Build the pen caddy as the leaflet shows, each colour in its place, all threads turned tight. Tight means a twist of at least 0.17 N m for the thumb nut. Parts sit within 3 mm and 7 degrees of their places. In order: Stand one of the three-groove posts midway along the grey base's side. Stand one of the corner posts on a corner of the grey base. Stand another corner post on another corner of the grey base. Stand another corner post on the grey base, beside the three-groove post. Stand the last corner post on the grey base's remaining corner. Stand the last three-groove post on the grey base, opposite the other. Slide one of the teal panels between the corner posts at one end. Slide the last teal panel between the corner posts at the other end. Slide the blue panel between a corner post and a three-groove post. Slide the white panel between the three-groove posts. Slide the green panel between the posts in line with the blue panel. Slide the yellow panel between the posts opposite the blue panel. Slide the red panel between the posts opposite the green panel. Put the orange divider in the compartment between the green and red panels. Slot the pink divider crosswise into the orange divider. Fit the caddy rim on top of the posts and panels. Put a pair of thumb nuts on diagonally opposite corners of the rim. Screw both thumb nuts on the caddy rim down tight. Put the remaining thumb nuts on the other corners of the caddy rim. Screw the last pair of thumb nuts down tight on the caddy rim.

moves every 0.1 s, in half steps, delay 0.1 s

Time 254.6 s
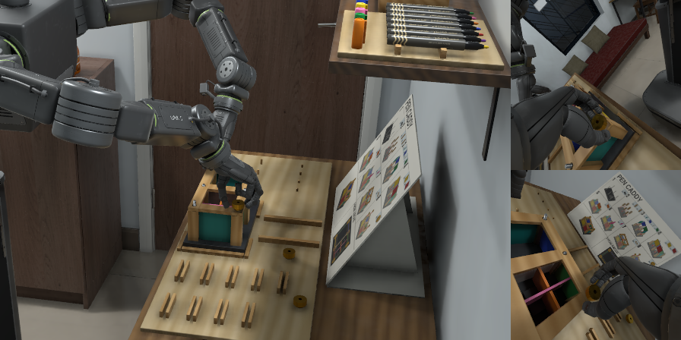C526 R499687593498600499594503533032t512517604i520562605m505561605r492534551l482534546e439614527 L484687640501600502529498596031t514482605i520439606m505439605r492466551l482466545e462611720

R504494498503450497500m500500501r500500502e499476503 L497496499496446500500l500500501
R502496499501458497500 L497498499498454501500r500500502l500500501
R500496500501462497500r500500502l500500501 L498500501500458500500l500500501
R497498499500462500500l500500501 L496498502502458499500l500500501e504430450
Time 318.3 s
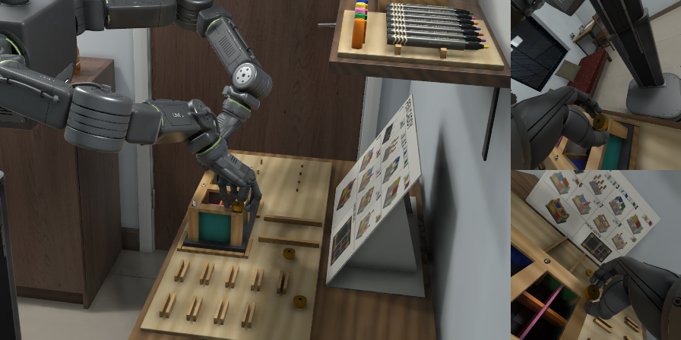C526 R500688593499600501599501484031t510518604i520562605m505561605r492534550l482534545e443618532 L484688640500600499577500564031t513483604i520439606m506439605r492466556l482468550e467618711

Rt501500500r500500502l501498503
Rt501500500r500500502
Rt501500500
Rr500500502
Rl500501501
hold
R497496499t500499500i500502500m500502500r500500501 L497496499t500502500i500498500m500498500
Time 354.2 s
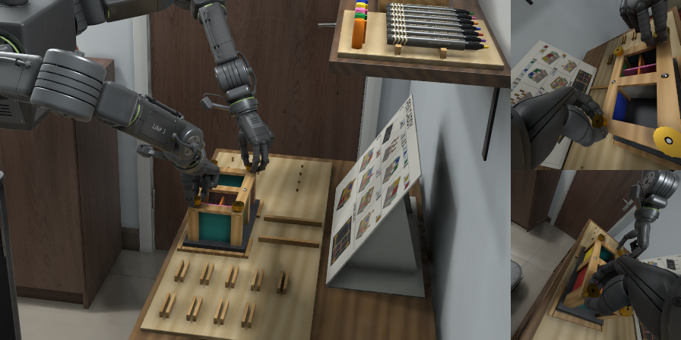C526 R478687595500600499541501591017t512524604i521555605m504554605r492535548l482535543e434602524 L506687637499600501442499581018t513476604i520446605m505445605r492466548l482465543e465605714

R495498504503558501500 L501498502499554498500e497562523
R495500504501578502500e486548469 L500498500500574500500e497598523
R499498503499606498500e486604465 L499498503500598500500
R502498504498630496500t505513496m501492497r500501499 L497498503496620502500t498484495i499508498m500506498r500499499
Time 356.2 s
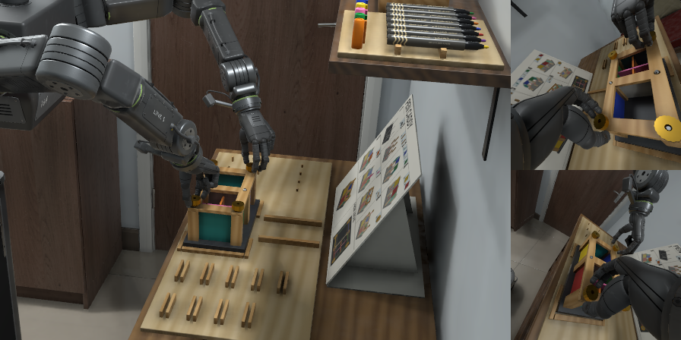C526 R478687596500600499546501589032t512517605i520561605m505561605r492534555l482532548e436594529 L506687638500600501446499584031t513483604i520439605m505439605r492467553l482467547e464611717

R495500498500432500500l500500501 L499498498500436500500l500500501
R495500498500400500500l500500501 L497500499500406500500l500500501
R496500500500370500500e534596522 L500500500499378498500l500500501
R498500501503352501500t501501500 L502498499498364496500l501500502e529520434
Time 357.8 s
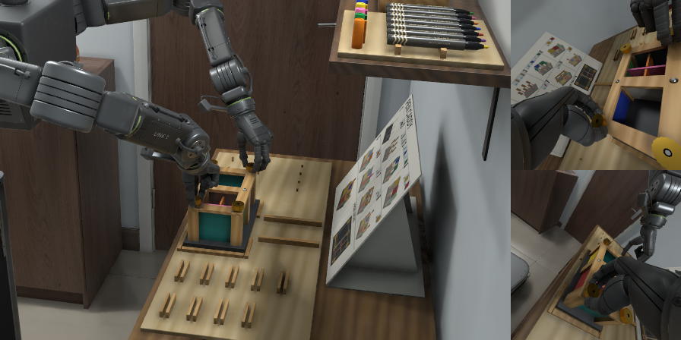C526 R478688595500600498525502597018t513525604i520556605m506555605r492534552l483533547e434606523 L506688637499600502430498571018t514475603i520445605m505444605r492467552l483467547e464610716

R496496502502542499500e519422553 L501496502497540499500r500500498
R495498504500540500500t502516495i499493498r500500498l500500498 L501498502499538498500
R495498504501538502500 L501498502500538500500i499507498m500507497r500499498l500499498e499524507
R495498504501544502500t502515496m500495498r500501498l500501499 L500498500500540500500e498550514
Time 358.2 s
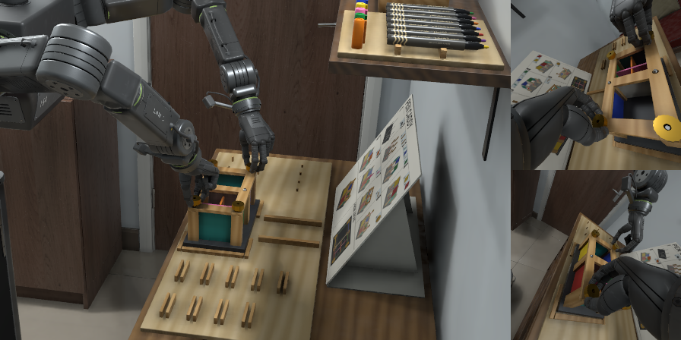C526 R477687596500600499552501586018t512524604i520555605m505554605r492534549l482533544e436594529 L506687637500600501452499588018t515476604i520445605m505446605r492467550l482467545e464608715

R497498503500568500500t504515496e487550466 L500498500500562500500e498580514
R499498503499598498500t505514496i499494498e483606457 L499498503500588500500
R501498502499624498500r499501499l500501499 L499498503498614501500t497484495m500505498r499499499l500499499
R502496499501642497500t506512497e530592517 L499498503496632502500t497485495
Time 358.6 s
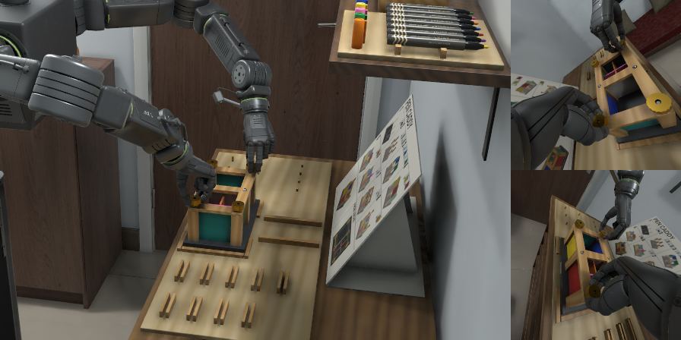C526 R477688596498600499575502566018t510525604i520555605m505556605r492534548l482534543e433604523 L507687637500600502479498598018t515476604i520445605m505446604r492466548l482466543e464618717

R502496499500638496500t503506499i499497500m500497499e554546550 L498496501495626502500t498493498i500504499m500503499r500499500e528546417
R501496502500618496500t498500500i500499500m500501500r501499501l500499501e560520565 L498496501495608502500t500501500i500501500m500501500r501501501l500501501
R501496502498568496500t498499500i500501500 L498496501496562502500t500502500i500499500m500500499
R500496500498508496500t499499500m500502500 L496496502498508501500t500502500m500499499
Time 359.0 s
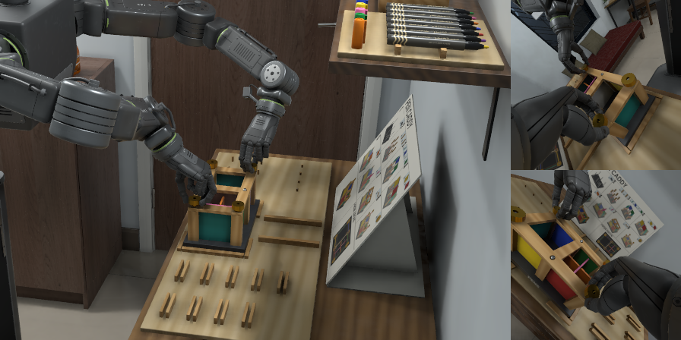C526 R477687596499600501600501492020t510523605i520555605m505556605r492534548l482534543e439614527 L507687637501600500551499586020t516477604i520444605m505445605r492466548l482465543e468626707

R497496499497446499500t501499500i500503500m500503500e474484472 L496496502500450500500t500503500i499499500m500498500e491486537
R496496500498398501500t501499499i500504500m500504500e450468448 L495494502502404499500t500504500i499498500m500497500
R496494500500372500500t502496499i500504500r499500503l500500502 L496494502500380500500t500504500i500496499m500497500
R496496500500364500500t502496500r499499503l500500503 L496496502498374501500
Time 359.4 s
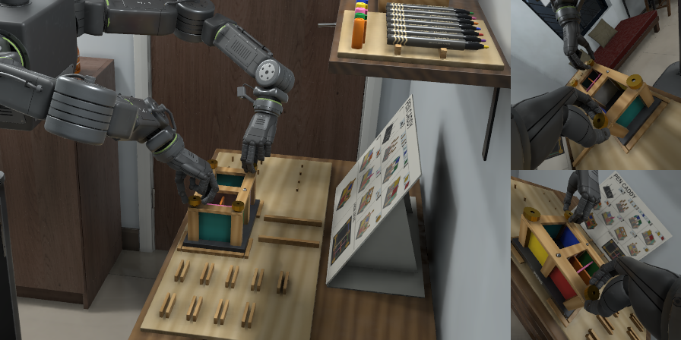C526 R478687596499600499599501512025t510521604i520558605m505559605r493534548l482534544e438612526 L507687637501600501534499594025t516480604i520441605m505443605r492466548l482466544e467625710

R497496499502374499500m501501500r500499503 L497496499496384500500i500499500
R502494499504402498500i500501500r500500504l501498503e511404539 L495496498496410500500t499501500m500499500r499500503l501501502e496430511
R504494498505432498500t501500500l501499503 L495496498496436500500t498501501m500498501l500501503
R505494498503452497500r500501503e522428554 L495496498496452502500t498501500r500501503e502464495
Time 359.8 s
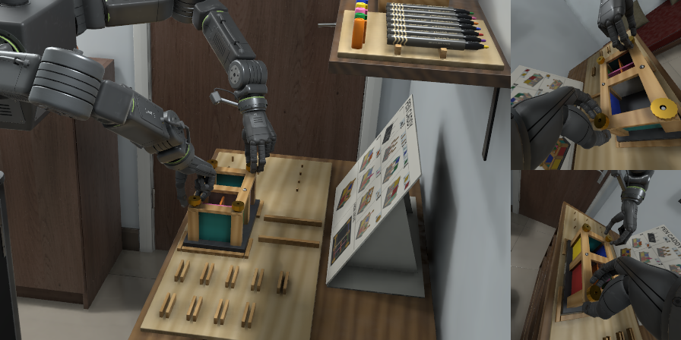C526 R476687596498600499563502577032t512517604i520561605m505561605r492533553l482532548e434601524 L507687637501600502465499594030t515482604i520439605m506440604r492466550l482467545e464615717

R505496498501460497500 L496498500498460501500t498500500i500499500r500499503
R504496500501462497500l500500501e497532484 L496498500498462501500r500499503l500500501
R499498503502460499500 L497498499500462500500r500499503l501500501
R496498502502458499500e483590453 L497498497500460500500l501500501
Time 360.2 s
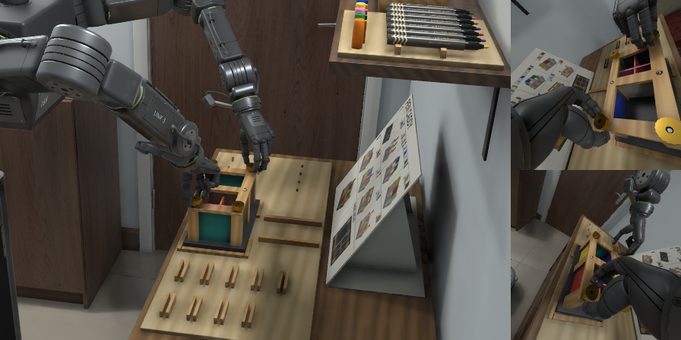C526 R478687596500600499544501590031t513517604i520561605m506561605r492534555l482533550e436595529 L507687637500600500444500583031t513483604i520439605m506439605r492466554l482467547e464610717

R495498498500436500500 L496500500500440500500l500500501
R497498497500402500500 L498500501500408500500l500500501
R497500499500370500500 L500498500499380498500l500500501e518532468
R496500502503352501500 L502498499498364496500m500501500l500500502
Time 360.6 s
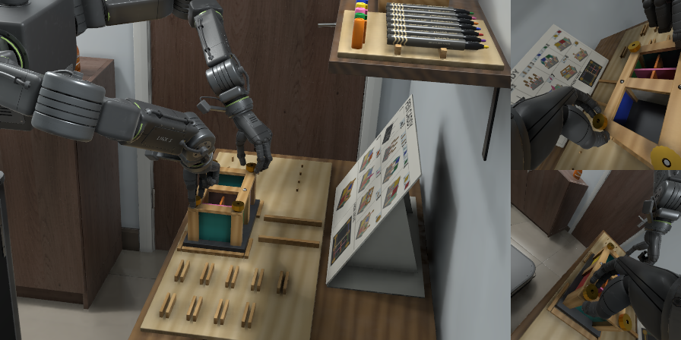C526 R478687595500600498505502600032t513517604i520561605m506561605r492534555l482533550e434610522 L506687637498600501418498557031t513483604i520438605m506439605r492466555l482467548e464612717

R496500502504362500500t500505500i500495500m500496500 L502498499500372496500t500495500i500504500m500505500e532512420
R496500502505384502500e556526569 L499500498500392496500e529494414
R496500502503420501500i500495500m500496500 L497500499501424497500i500504500m500505500e522478427
R496498502500454500500t500504500i500496500m500496500 L496498500t500501500i500504500m500504500
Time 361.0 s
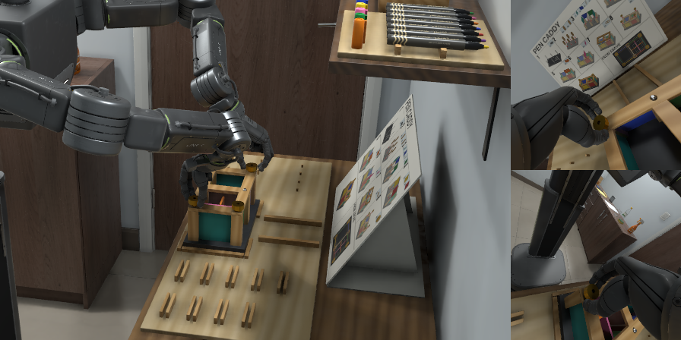C526 R478687596500600500442500581025t513520604i520558605m506558605r492534555l482533550e442619531 L507687637499600500400499498026t513480604i520441605m505442605r492466555l482467550e469615707

Rt500501500i500499500m500499500 L496498502502480499500t500499500i501500500m500501500
Rt500507498i499497499m500497499r500500499l500500499 Lt501494499i500501500m500502499r500500499l501500499
R498500501t501514496i499494498m500495498r500500497l500500498 Lt501486497i499505499m499506498r500500497l501500498
Rt501517495i499492498m499493498l501500498 Lt501489498i499504499m500505498
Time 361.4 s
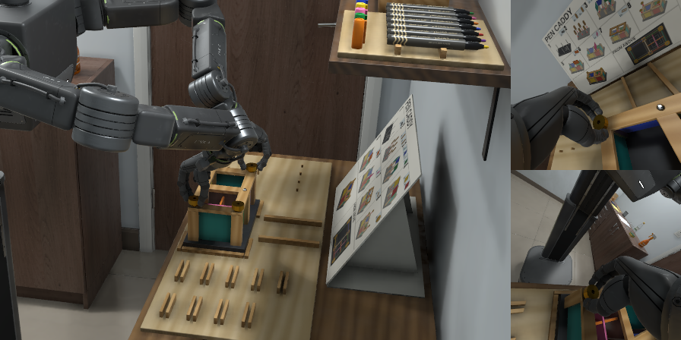C526 R478687596500600500427500568020t513523604i520555605m506556605r492534555l482533549e445619535 L506687637500600500402500479021t513478604i520444605m505445605r492466555l482467550e470613701

R498500501500506500500m499494497l501500498 L498498501500506500500t501492498l500500498
R498500501500526500500t501517495i499492498m500492497r499500498l501500498e492494488 L498498501500526500500t501491498i500503499r500500498l500500498
R498500501498556501500r499500498l500500498 L498500501500552500500t501489497i500504499m500505498r500500498
R498500501498594501500m500493498r500500498l500500498e460484446 L498500501500586500500t501488497m499506498r500500498l501500498
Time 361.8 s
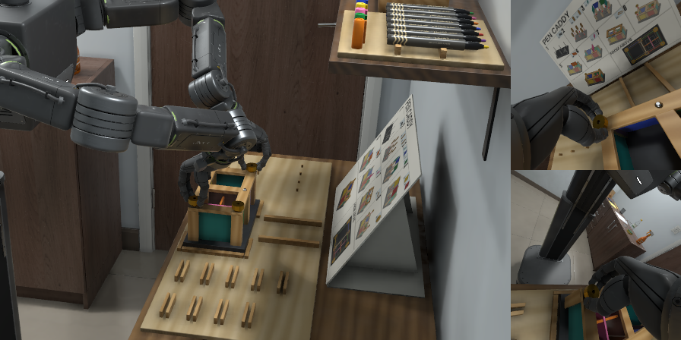C526 R478687596500600500432500574018t513524604i520555605m505555604r492534552l483533547e445619534 L506687637500600500401500487019t513477604i520445605m506446605r492466552l482467547e470612702

R498500501500622500500 L498500501500614500500t501487497i499505499r500500498
R498500501500638500500r500500498l500501498e444456440 L498500501500630500500r500500498l500500498e474474560
R500500500502638499500 L498500501498630501500t501484495i499507498m500508497r500500498e478476547
R499500503504612498500 L498498501497606499500t500484495i499508498
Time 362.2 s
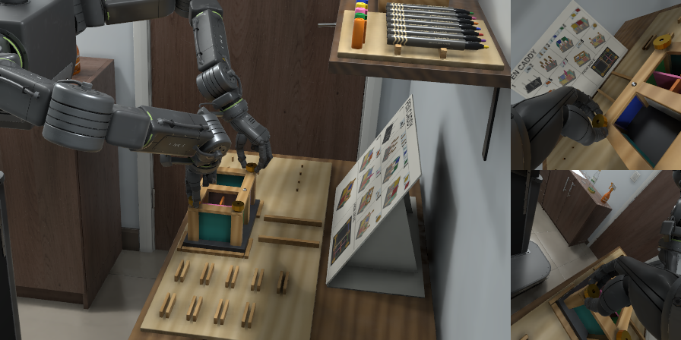C526 R478688596500600498493502600018t512524604i521554605m505555605r492534549l482533544e437615525 L506688637499600502412498547018t513476604i520445605m504446605r492466549l482467545e466610711

R499498503504580498500i498492498r500501498l500501499 L500498500496576500500r499499499l500499499
R499498503504556498500 L500498500497552499500t500486496r499499499
R501500502502544499500 L500498500497540499500
R498500501500540500500t502516495i498493498m500495498r500501499l500501499e521424552 L500498500499536498500t499488496i499506498m500507497r500499499l500499499e501504497
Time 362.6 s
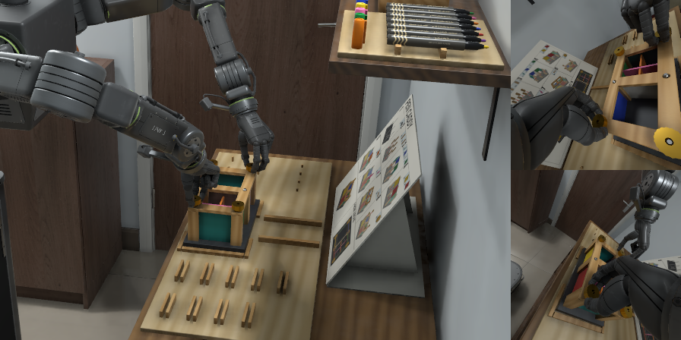C526 R478687596500600500539500592018t512523604i520554605m505554604r492535548l482534543e434602524 L506687637500600501440499580018t513476604i520445605m505446605r491465548l482466544e465606714

R496500502500538500500t502515495e510462526 L500500500499536498500t499491497i500504499m501505498
R496500502500536500500t502515496i499494498 L500500500500536500500i500503499r500499499e498542516
R496500502500542500500m500495498r500501500 L497498499500542500500t499491498
R498502501498568501500e485556463 L497498499500564500500t499489497i499505499e497588519
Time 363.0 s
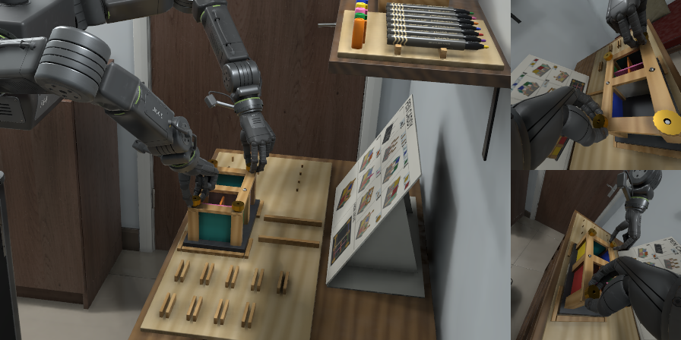C526 R477687596499600500558500582018t510523604i520553605m505555605r492535547l482535542e435595528 L507687637500600501457499590019t513477604i520445605m506447605r492464547l482465543e465607714

R500500500497600499500t506515496e486606460 L498498501500592500500t499485496i499506499m499507498
R503500501499626498500 L497498503498616501500t500482495
R504498498500644496500t506512497e533590520 L497498503496632502500t499484495i499506498
R503498497500636496500t503506499i499498500m500497499e554544550 L496498502495626502500t499494499i499503499m500503499
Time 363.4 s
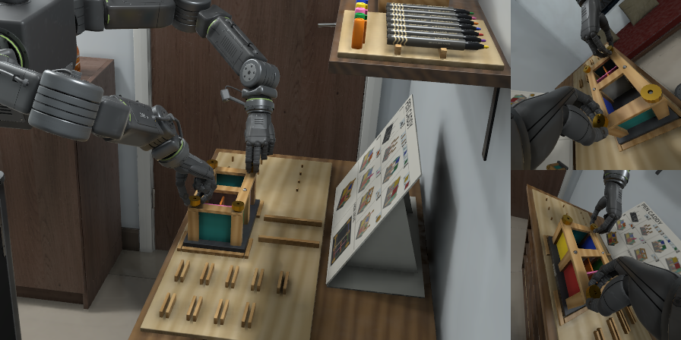C526 R477688596497600500587502549017t510524604i520553605m505556605r492536547l482535542e433609522 L507687637501600503497497600018t513476604i520445605m505446605r492464547l482465543e465620715

R502498499498614496500t498500500i500499500m500501500 L496498502495606502500t500502500i500501499m501500499
R502498499498560496500t498499500i500501500e535502539 L496498500496556502500t500503500i500500499m501500499
R499498498497502497500t499499499m500502500 L496498500500502500500t499503500i500499500m501499499
R499496498497440499500t500499499i500503500m500503500 L496496502502444499500t499503500i500498500m500498500
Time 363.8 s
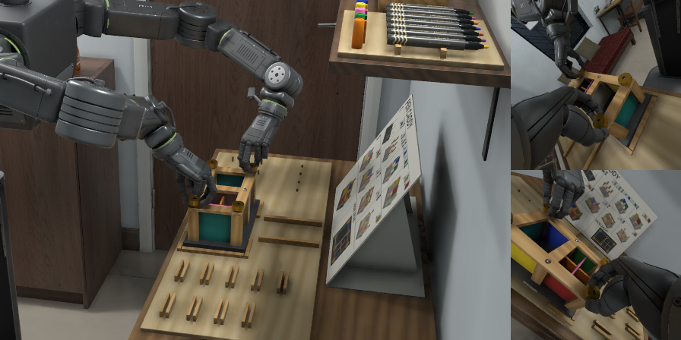C526 R478688596499600501599501487021t509522604i520555605m505557605r492536547l482535542e441615529 L507687637500600499555500584022t514478604i520444605m506445605r492464547l482465543e469627704

R497496499497394499500t500498500i500504500m500504500e451466450 L496496502502400499500t500504500i500497500m500496500e478474572
R497494499499370498500t501496500i500505500r500498502l500499503 L496494502500378500500t500503500i500496500m500494500r500501503l500500502
R496496500502364499500t503496500r500497503 L498496501499374498500l500501503
R498494501504376498500t503498500r500500504l500498505e481452493 L497496499497386499500m500498500r500502506l501502505e486426533
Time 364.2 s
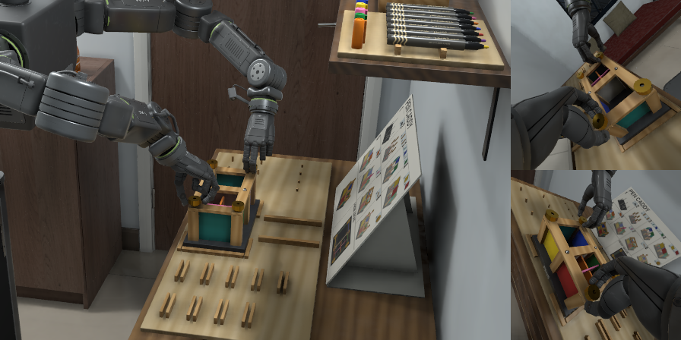C526 R477688596498600499591502541029t510519604i520559605m505561605r492535548l482534544e435610523 L507687637500600502505498600030t513482604i520440605m506440605r492465548l482465544e466623713

R503494501504406498500i500501500r500500503l500499502e514406540 L497496497496414500500l500501503
R504492500505434496500r500500502l500500501 L495494498494440501500r500500503l500500502
R505494498502454495500r500500502l501500501e527416560 L495496498496456500500r500500502l500500501e498480501
R505494498500462496500r500500502 L494498501498462501500r500500502l500500501
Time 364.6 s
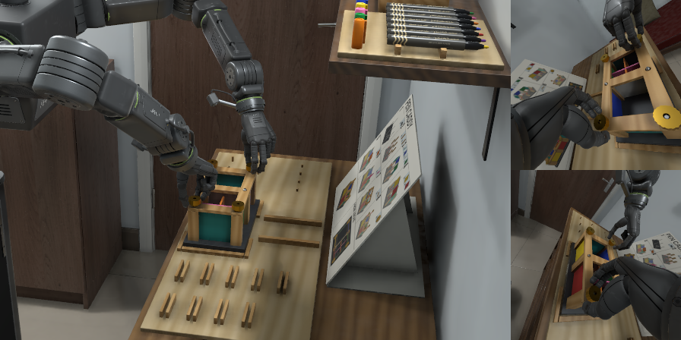C526 R477687596498600500558501582031t512517604i520561605m505561605r492534552l481533547e435598526 L507687637500600501458499591031t513482604i520439605m506439605r492466553l482467548e464613717

R502498499499464498500 L496498500498464501500l500500501e498512505
R500498500500462500500r500500502l500500501 L497498499500464500500l500500501e497520508
R496500500501460502500l500500501 L497498499500464500500
R496498500500446500500l500500501e483602457 L497500499500450500500l501500501
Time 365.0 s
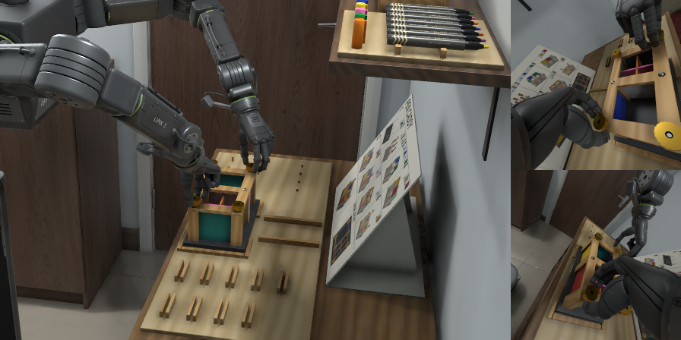C526 R478687596500600499542501591031t512517604i520561605m505561605r492534554l482533548e435598527 L506687637500600500443499582031t513482604i520439605m506439605r492466555l481467549e463613718

R496498500500414500500r500499501l500500501 L498500501500420500500
R497500497500380500500l500500501 L498500501499388498500
R497500499503358501500e550574548 L502498499499368498500e526528442
R496500502505356502500t500504500i499496500m500496500e565538571 L502498499500366496500t500496500i500504500m500504500e534504419
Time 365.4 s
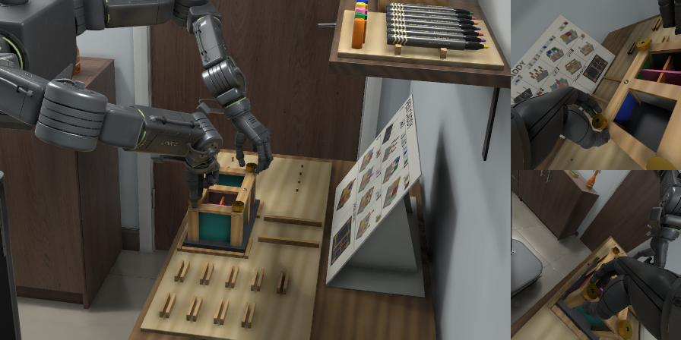C526 R478687595500600497491503600031t512517604i520561605m505561605r492533555l482533550e435614523 L506687637498600501411498546031t513482604i520439605m506439605r492466555l482467550e464617717

R497500503505376502500 L502498499500384496500t500495500e535492412
R497500503503416501500t500504500i500496500m500496500 L498498501500422496500i500504500m500504500
R496498502500476500500t500503500i500496500m500496500 L496498500501478497500t499496500i500504500m500504500
R496498502499536498500t500503500 L496498500502534499500t500497499i499500500m499500500
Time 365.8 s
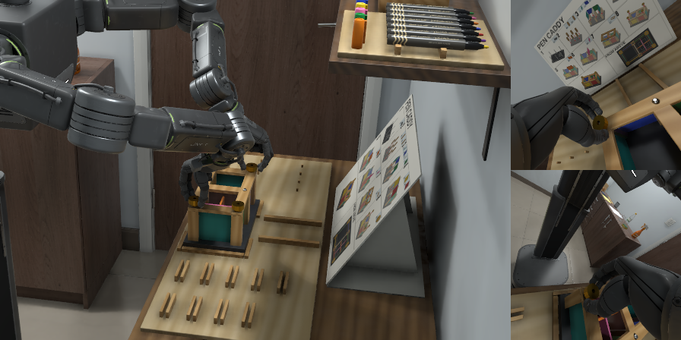C526 R478688596499600500434500575023t512521604i520557605m505557605r492533555l482533550e444619533 L507687637500600500401500489024t512480605i520443605m506443605r492466555l482467550e469618706

R497500499499590498500t500501500i500501500e458486446 L497500499502584499500t501491498i499502499m499502499r500500499l500500499e481484550
R497500499499624498500t501505499i500499499 L498500501500616500500t502485496i499505499m500505498r500500497l500500498
R499498498500642500500t502511497i499495498m500496498r500500498l500500498e446446443 L496500502500632500500t502484495i499506498m500506498e474466558
R498498501502638499500t502516495i499491498m500492497 L499498503498630501500t500484495i499507498m500507498l501500498
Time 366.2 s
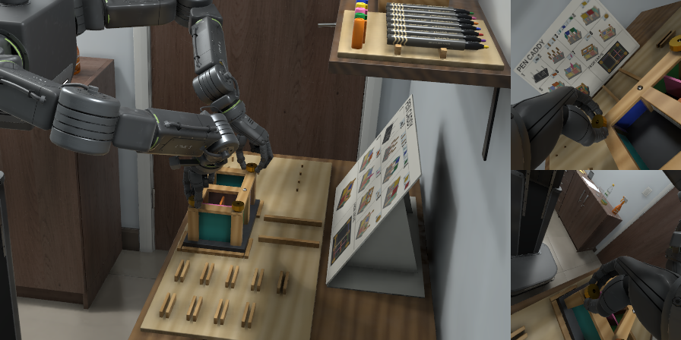C526 R478688596500600498476502597021t512523604i520556605m505556605r492533555l482533550e439617527 L506688637499600501406499533019t514476604i519445605m505444604r492466553l482467548e467616711

R498496501504612498500r500500497l501500498 L501496502497604499500i499508498m500508497r500500498l501500498
R497496503505582498500i499491498m499492497l501501498 L503496501495576498500m500509497r500500498
R496496502504562498500r500500498 L503496501497558497500r500500498l500500498
R496496502503552501500t502515496r500500498l500500498e512428536 L503496501497550499500
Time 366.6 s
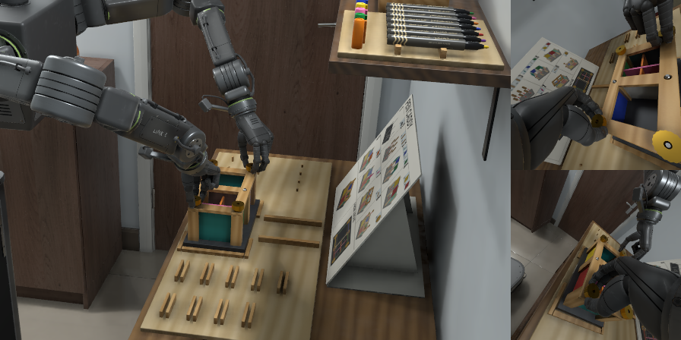C526 R478688596500600499537501593018t512524604i520555605m505554604r492533552l483534547e434604524 L506688637499600501439499579018t514475604i519445605m505444604r492466551l483467546e464610716

R495496502503548503500m500494498r500500498l500500498 L501498502499546498500r500500498l500500498e499522507
R495498504501552502500t501510498i498495499m501497499r500500498 L500498500499550498500e498550514
R495498502500576500500t503511497r500500498l500500498e487552466 L500498500500570500500e499586512
R498498501499604498500t505514496i499494498m500494498e481612458 L500498500500594500500t498484495m500506498r500499499l500499499
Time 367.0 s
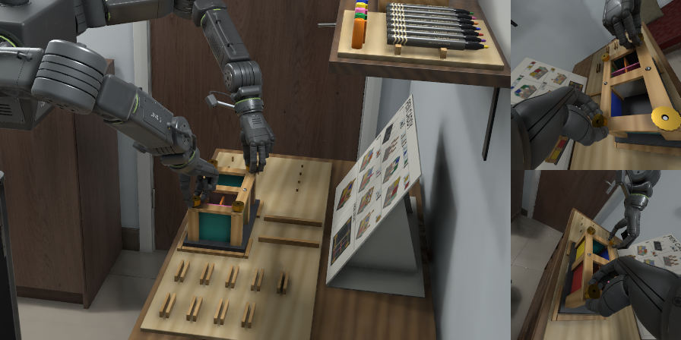C526 R477688596498600499561502579018t509523604i520554605m505555605r492533550l482534545e434599525 L506688637500600501463499593018t515476604i520446605m505446604r492467549l482467544e464612717

R501498502501630497500t506515496i499492498m500491497r499501498l500501499 L499498503498618501500
R504496498500646496500t505513496i499494498m500491497e531592519 L498498501496632502500t497485495i499506498m500505498e527560429
R503496497500638496500t502506499i499498500m500496499r500501500e555546554 L497496499495626502500t498494498i500503499m500503499
R502496499500614496500t499500500i499500500m500501500r501499501l500499500e558514560 L497496499495606502500t500501500i500501500m500501500r500501500l500501500
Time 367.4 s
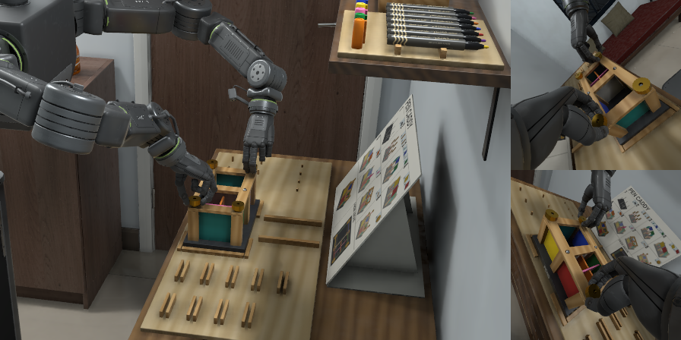C526 R477688596498600500598502521018t512524604i520554605m505555605r492534548l482535543e434614522 L507688637501600502525498597018t515475604i520444605m505445605r492466548l482466543e466625713

R500496500500560496500t498499500i500501500m500502500 L497496499496556502500t500502500i500499500m500500499
R499496498499502498500t499499500i500502500m500503500 L497496499499500503500t500502500m500499499
R497496499497442499500t500499499i500503500m500503500 L496496502501444502500t500502500i499498500m500498500
R496496500498394501500t501498499i500505500m500504500e451466450 L496494502502400499500t500504500i500497500m500496500e477474574
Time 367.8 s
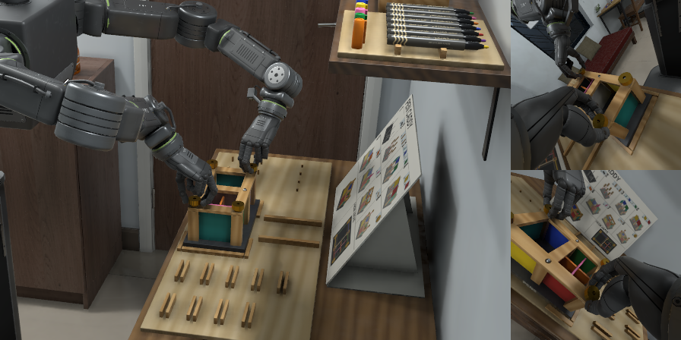C526 R478688596500600501600500492024t509520604i520556605m505558605r493533549l482534544e440616529 L507688637500600500550500586022t516478604i520443605m505444604r492467548l482466544e469627704

R496496500500370500500t500498499 L496494502502380499500i500497500m500497500
R496496500500364500500e469426481 L496494500499374498500e479436560
R497494499504378498500t501499501r499500503l500500501 L496496500496386500500t499501500r500500502l500500502
R502494499504406498500t502499501i500501500l500499504 L495496498494414501500t498501500i500499500m500499501r500499504l500501503e493432510
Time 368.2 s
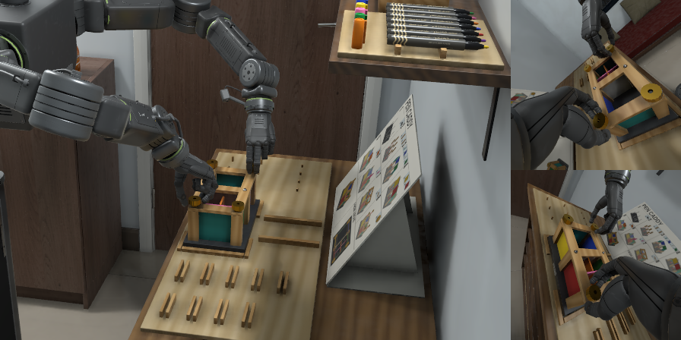C526 R477688596498600498581503558029t509518603i520560605m505561605r493533549l482534544e433609522 L507687637501600503488497599029t515482604i520440605m505440604r492467548l482467544e465621716

R504492498504434498500e525402561 L495496498494440501500m500498501r500500504e498454501
R507494497501454497500t502499500r500501503e521432552 L496496500496456502500t498501500l501500504e502476499
R507494497500462496500r500501503e508486514 L496496500498462501500r500500502e496496502
R502498499501464497500l501500501e494542476 L496498500500462500500
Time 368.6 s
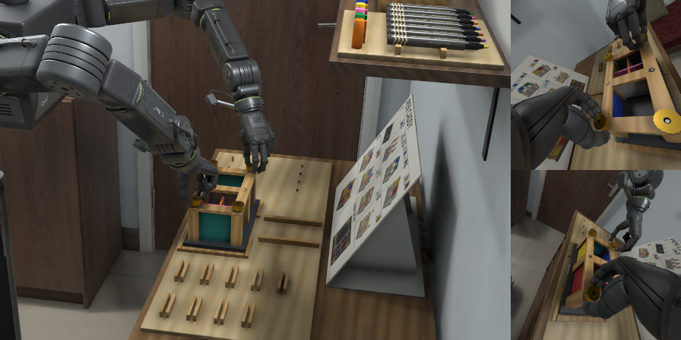C526 R477687596498600499553501585031t512517604i520561605m505561605r492533553l482533547e436594529 L507687637500600501454499589031t513482604i520439605m505439605r492467553l482467548e464612717

R498498501502462499500r500500502l501500501 L497498497500462500500r500500502l500500502e497520508
R494498501502460499500l500500501 L498498496500462500500
R496498500500442500500l500500501e488604464 L497500499500448500500
R497498499500410500500l500500501 L498500501502416499500r499500501
